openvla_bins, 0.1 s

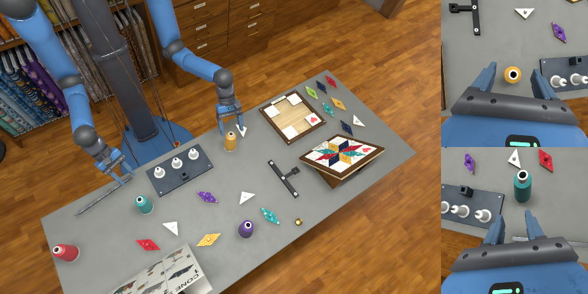R -369 119 1062, 46 70 54, -61 69 -39, 44. L 47 -72 1148, 16 86 48, -95 27 -16, 74. Base. Camera 2005, 1 -47 -88

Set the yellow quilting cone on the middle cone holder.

128 128 128 128 128 128 119 128 129 131 128 128 128 200 128 128 128
